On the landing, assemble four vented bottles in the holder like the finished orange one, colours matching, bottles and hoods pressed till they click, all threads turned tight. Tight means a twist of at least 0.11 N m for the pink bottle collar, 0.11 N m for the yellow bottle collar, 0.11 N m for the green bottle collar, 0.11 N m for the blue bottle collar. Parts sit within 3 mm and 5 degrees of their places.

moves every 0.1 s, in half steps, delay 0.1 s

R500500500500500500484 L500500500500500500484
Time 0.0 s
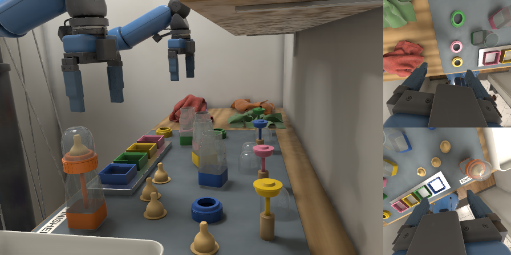C514 R450528406500600500451500413094e379480441 L488528531500600500451500413094e414493551

R500500504499502498500 L497500493500498500500
R501502511497504495500 L492502484500494500500
R500508524493508490500 L486506465500488500500
R502514537490514485500 L475510443500480500500
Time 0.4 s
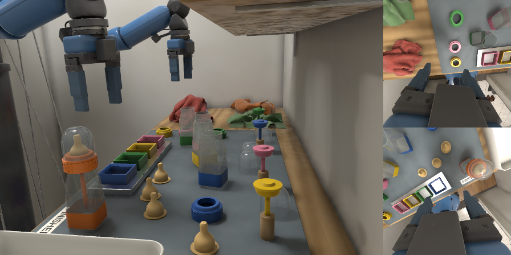C514 R450529407503600498449500414078e378481442 L487529528500600500454500411078e413493550

R503520549488518479500 L466512423500474500500
R505522557484520476500 L460516411500468500500
R505522557483520479500 L458518403500466500500
R504520551484518481500 L457518401500464500500
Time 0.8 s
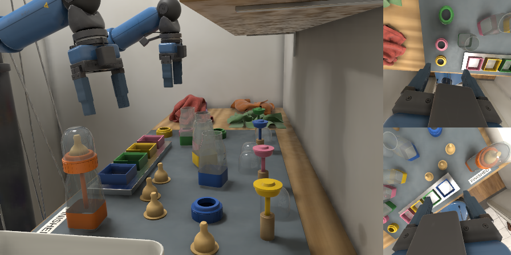C514 R451533418517598486437500422078e368489451 L479532511500600501474501404078e410493546

R503514539488514484500 L463516407498468501500
R501510526491510491500 L469514420498472501500
R502506513496506495500 L475510439498478501500
L484506461499486498500
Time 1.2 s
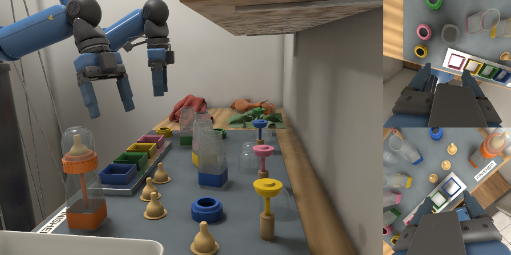C514 R452536426524594476430500429078e361493458 L471536492500600501496501400078e409492539

L491504480499492498500
hold
hold
hold
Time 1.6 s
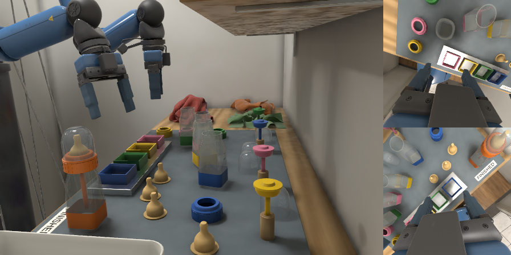C514 R452536426525594476430500429078e360493458 L469537488500600500502500400078e408492537

L500498500
hold
L502498499
hold
L500498500
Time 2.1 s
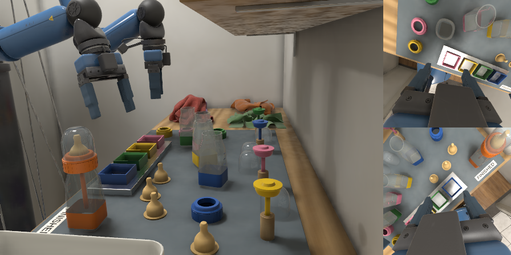C514 R452536426525594476430500429078e360493458 L470536488500600500502500400078e408492537

hold
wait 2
B504496505
B509489512
B516482520
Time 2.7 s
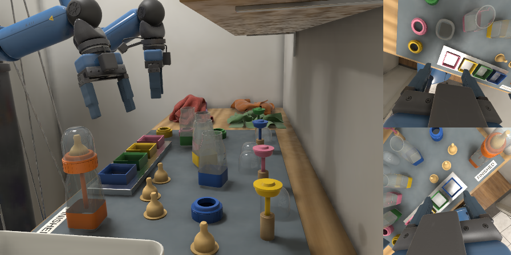C514 R452536426525594476430500429078e361493457 L470536488500600500502500400078e409492537

B521476527
R501504493 B526471533
B529466538
B532464541
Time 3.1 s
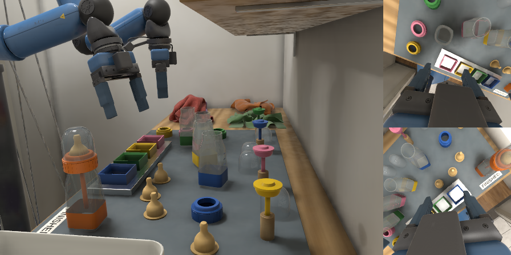C514 R462536423527594478436500423078e369493447 L475536486500600500510500400078e410492530

B533464542
B533464542
B532465541
B529468538
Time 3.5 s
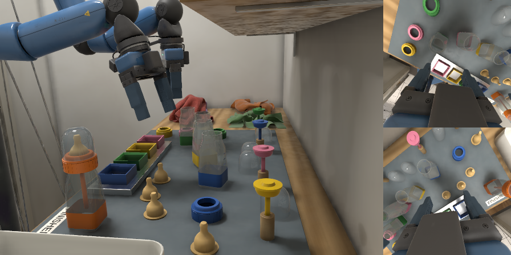C514 R479536418529594482446500416078e383493430 L484536482500600500523500403078e414492518

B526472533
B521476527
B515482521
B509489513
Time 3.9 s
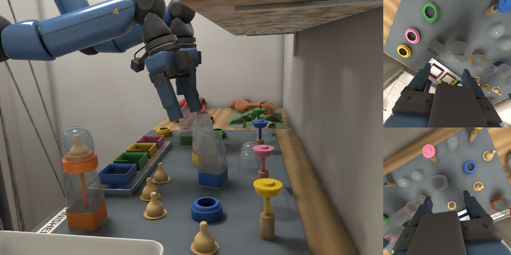C514 R494537416531594485455500411078e397493418 L492536480500600500532500405078e418492509

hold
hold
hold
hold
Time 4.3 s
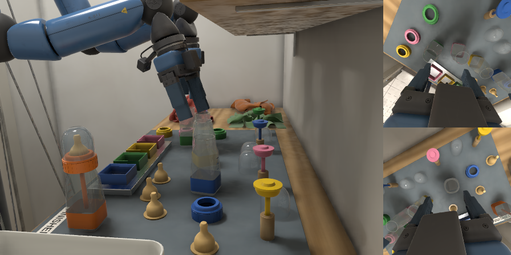C514 R497537416531594486457500410078e400493416 L493536480500600500535500406078e419492507

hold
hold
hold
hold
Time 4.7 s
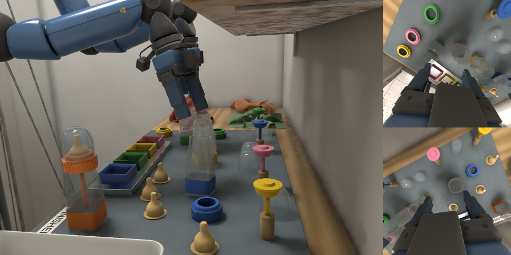C514 R496536417531594486457500410078e400493416 L493536481500600500535500406078e419492507

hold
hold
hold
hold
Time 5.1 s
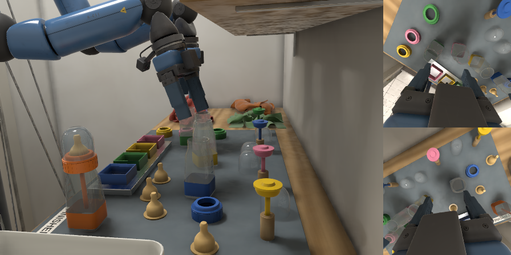C514 R496536417531594486457500410078e400493416 L493536481500600500535500406078e419492507

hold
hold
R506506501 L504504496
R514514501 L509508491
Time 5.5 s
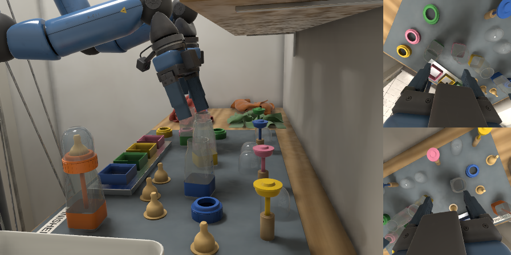C514 R497537416531594486457500410078e400493416 L493536481500600500535500406078e419492507

R526526499 L520518482
R534534500 L530526475
R528530501 L533528470
R520518500 L531526471
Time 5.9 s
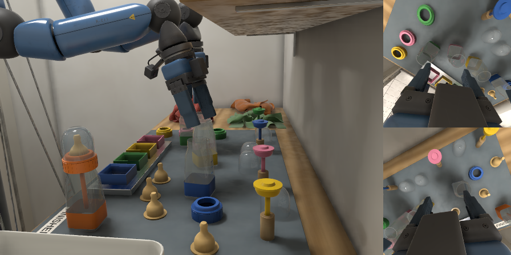C514 R502542417531594485457500410078e404491417 L497540477500600500535500406078e423490505

R510508499 L522520480
L511512489
L504504496
hold
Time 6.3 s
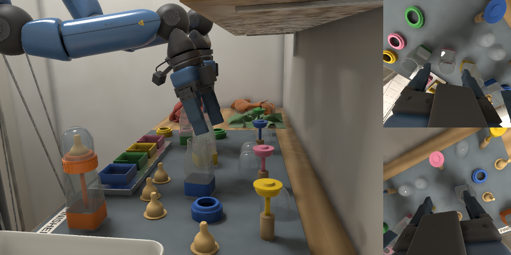C514 R505545416531594486457500410078e407490417 L502545472500600500535500406078e428487502

L500498500
hold
hold
hold
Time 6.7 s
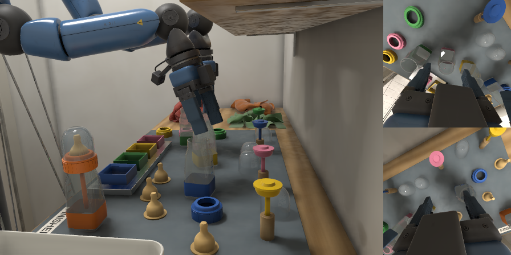C514 R504544417531594486457500410078e407490417 L502545472500600500535500406078e428487502

L498500500
R498498502 L498500502
hold
L500500500
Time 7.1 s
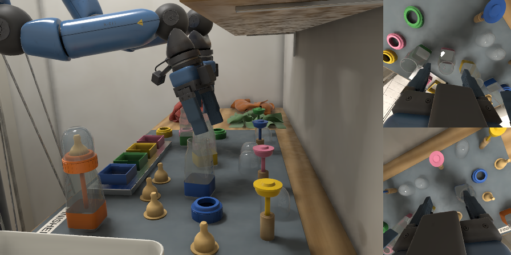C514 R504544417531594486457500410078e407490417 L502545472500600500535500406078e428487502

hold
hold
R493498491500498500500 L500510500
R484496480500496500500 L498522502500502500500
R472492463500492500500 L498542502
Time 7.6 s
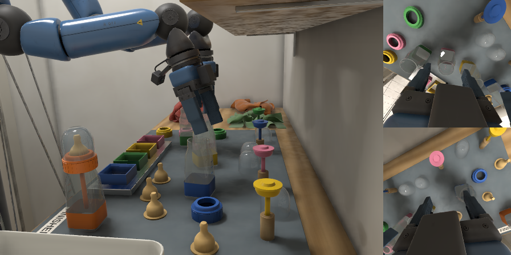C514 R504544417531594486458500409078e406490416 L502545472500600500535500406078e428487502

R467490451500490500500 L498560500
R471500457500490500500 L498568500
R483514470 L500566500500500500500
R498542482500498500500 L502548500
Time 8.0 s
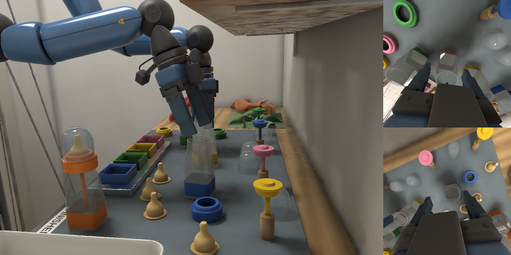C514 R498543407532594488464500407078e399493413 L502558472500600500534500406078e429487502

R509570491 L500530500500500500474
R514580495 L500516500
R512576495 L500506500
R508556495500500500500
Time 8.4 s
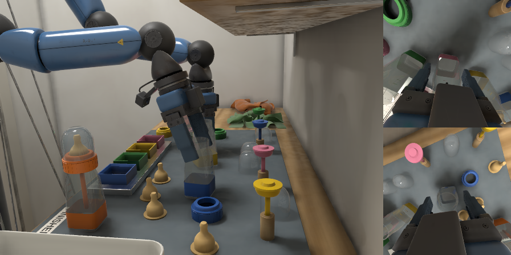C514 R499556404532594488465500406078e400493412 L502566472499600500534501406078e431485501

R504534498500500500474
R502516500
hold
L500498502500500500493
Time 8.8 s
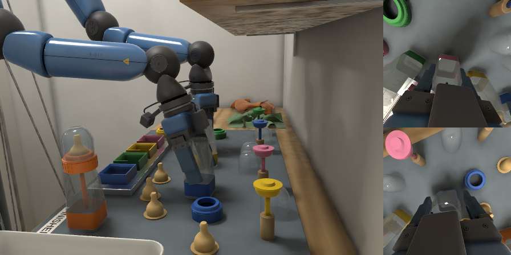C514 R500566404532594488465500406078e403491412 L502566472500600500534501406056e431485501

R500500500 L500496500500500500504
R500500500 L500488500
L498476500
R500500500500500500493 L494464503500502500500
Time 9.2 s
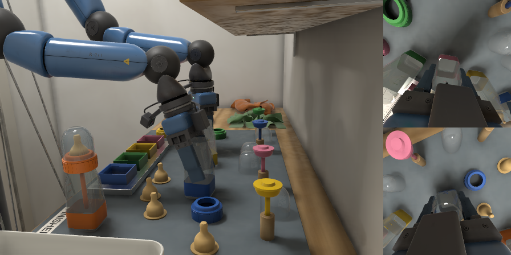C514 R500565404532594488465500406057e404491412 L502565472500600500534500406056e431485501

R500498500 L488456503500504500500
R500490500 L468464505500512500500
R500478500500500500504 L447478510500520502500
R496464502 L425482510500528502500
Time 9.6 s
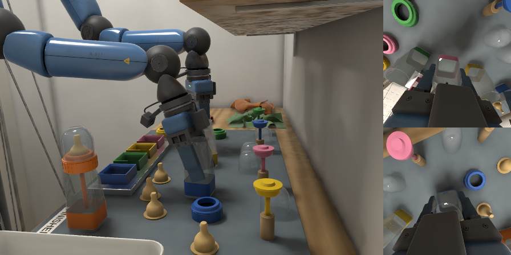C514 R500565404532594488465500406056e403492412 L499557473500600500529500404056e425489503

R490454503500498500500 L409482512500534500500
R473460509500496500500 L401486518500538500500
R453474515500496500500 L404490526500536500500
R436482523500494500500 L414496527500532502500
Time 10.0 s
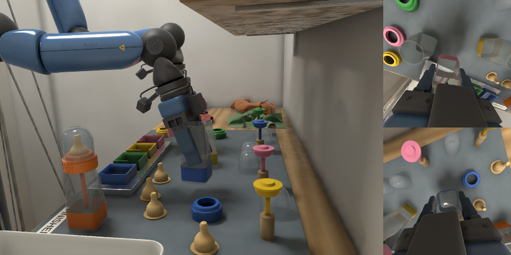C514 R497557405532594489466500406056e399493412 L480553476500600500505500400056e407496509

R421486529500490500500 L426500526500528502500
R411490532500490500500 L450502519500520500500
R407492532500490500500 L469504511500512500500
R407494532500490500500 L486502503
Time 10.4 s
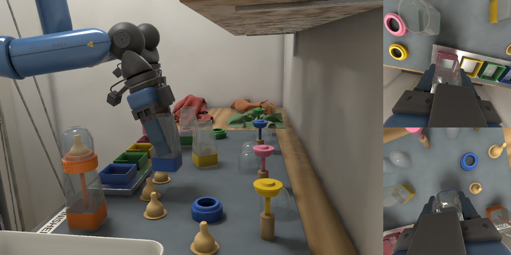C514 R481553411533594491472500404056e381498413 L465553482500600500484500401056e392499516

R411496530500490502500 L496500500
R420500527500490502500
R434502521500492500500
R455502515
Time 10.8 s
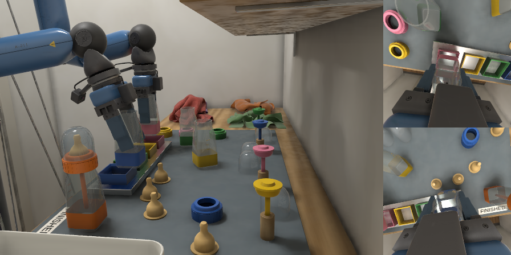C514 R461552418533594493480500402056e362499412 L463553482500600500482500402056e391499517

R473502511500498500500
R488502505
hold
R500500500
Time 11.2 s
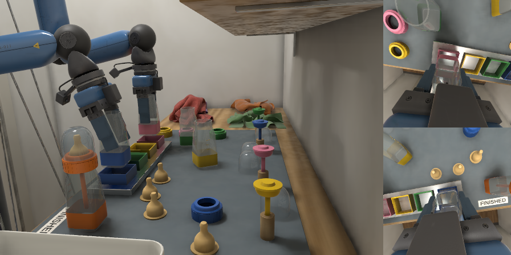C514 R454553420534594494482500402056e356498411 L463553482500600500482500402056e391499517

L500500500
R500502500500500500490 L500502500500500500490
R500510500 L500510500
R500518500 L500520500
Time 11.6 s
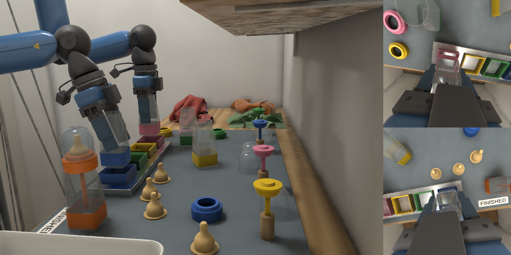C514 R454553420534594494482500402056e356498411 L463553482500600500482500402056e391499517

R500524500 L500526500
R500530500 L500528502
R502530500 L500530502
R502530500 L498530500
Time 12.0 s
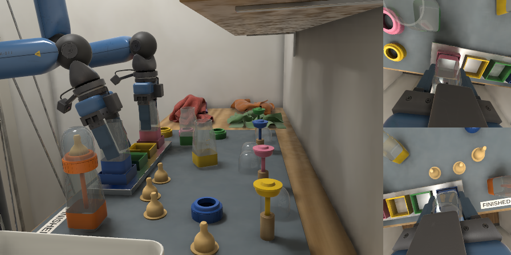C514 R454558420534594494482500402056e356498411 L463559482500600500482500402056e391499517

R502530500 L500530500
R504530500 L500530500
R504532500 L500534500
R504530500 L500530500
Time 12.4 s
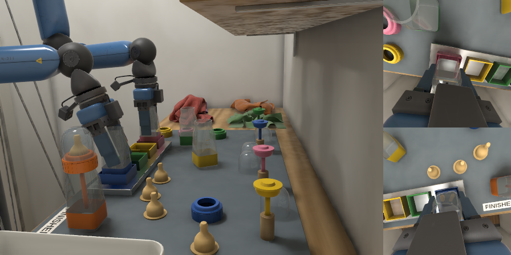C514 R454561420534594493482500402056e358498411 L463562483501600500482500402056e392498516

R500514500 L498512500
R498498500 L498496500
R498494500 L498492500
hold
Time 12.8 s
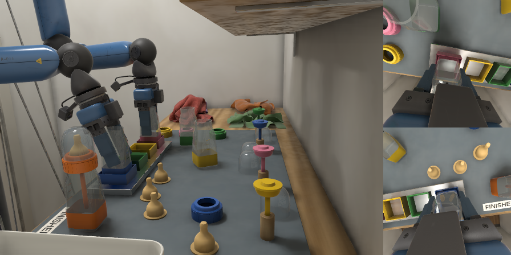C514 R454561420534594493482500402056e356498411 L463562482501600500482500402056e390499517

R498492500
hold
R498494500502500502513 L498492500500500502513
hold
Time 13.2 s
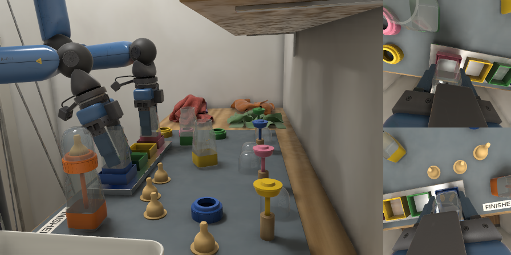C514 R454561420534594493482500402056e356498411 L463562482501600500482500402056e390499517

hold
hold
hold
hold
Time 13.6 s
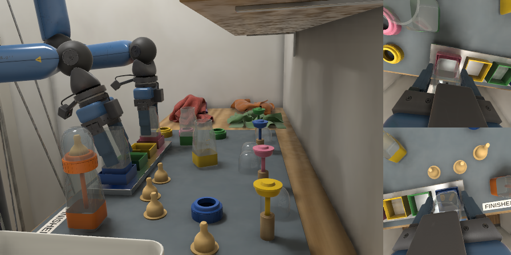C514 R454561420534594494482500402069e356498411 L463561482501600500482500402069e390499517

R500498500 L500500500
R498490500 L500490500
R496476500 L500474500
R490454501 L500452500
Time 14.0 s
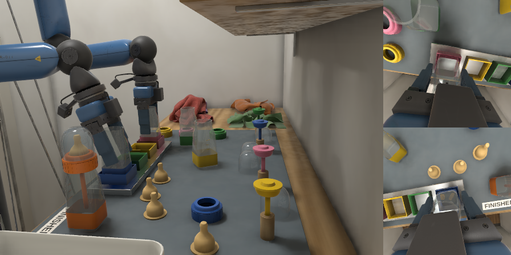C514 R454560420534594494482501402069e356498411 L463560482500600500482500402069e391499517

R488434501 L500434500
R490430501 L502432500
R498436496498500498491 L510442501500500502509
R519454486498500496500 L533466505500498502500
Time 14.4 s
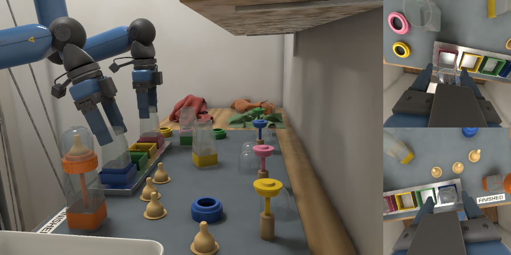C514 R452549420534594494482501402069e354498410 L463549482500600500482500402069e391499516

R543470473499502494500 L555488510500494500500
R568486455499504490500 L577502524500492500500
R580496441497504486500 L589506539500492500500
R586502435497504486500 L585508543500492500500
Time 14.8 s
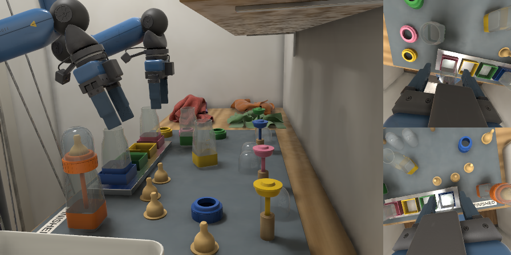C514 R460540414538592493481500402060e359498412 L474543485500600500486500401078e401498513

R585504433497506486500 L570508537500494500500
R583506431496506484500 L549504525
R583506429496504484500 L530502515502498498500
R583506429496504484500 L513500509
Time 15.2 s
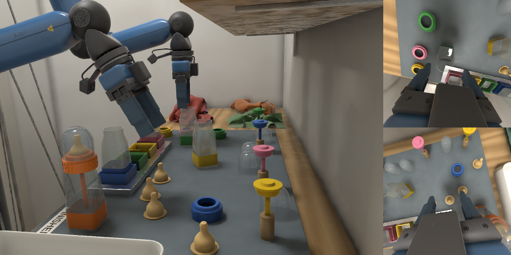C514 R479541399547587489477500403060e372499412 L490545493499600500490499400078e413495512

R583506431496506484500
R585508431496506484500
R585508431495504486500
R585508431495504486500
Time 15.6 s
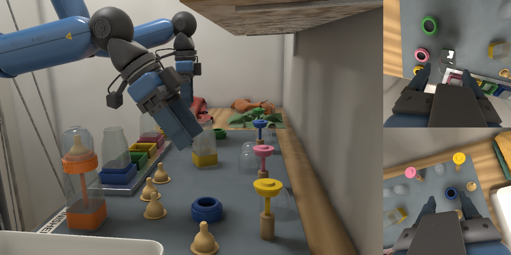C514 R497542384556581485474501404060e386497409 L492545494500600500491500400078e414494512

R583506433497506486500
R574506440497504486500
R561504449497504488500
R543504465497502492500
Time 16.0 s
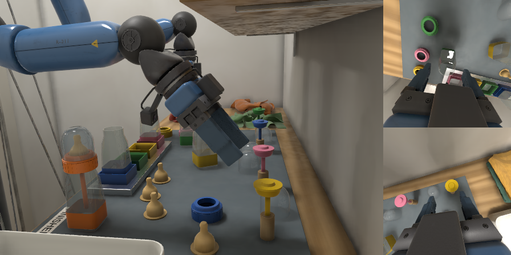C514 R515544369563575481471500404060e402492403 L492545494500600500491500400078e414494512

R524502479497502494500
R509500493
R502498500
hold
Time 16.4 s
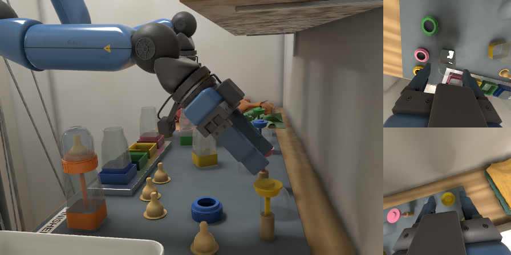C514 R522544364566572479469500405060e408489400 L492545494500600500491500400078e414494512

R500500500
R500502500 L500502500
R504508500 L500510500
R506516499 L498522500
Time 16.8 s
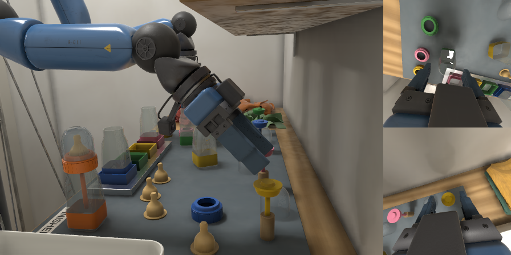C514 R522544364566572479469500405060e408489400 L492545494500600500491500400078e414494512

R512526499 L498542500
R516534496 L500560500
R512530497 L500568500
R508520497500500500480 L500566500
